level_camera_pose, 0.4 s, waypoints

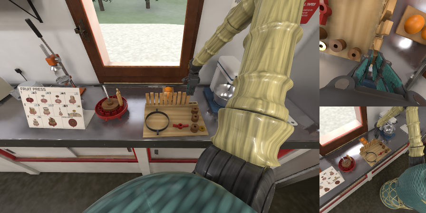R 234 596 747, 1 100 0, -4 0 100, 11. Base. Head -40 45. Camera 752, 0 71 71, 100 0 0
R559649437501600500496500600011 B500500500 E500500

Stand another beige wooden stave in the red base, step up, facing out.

R559611437501600500496500600000
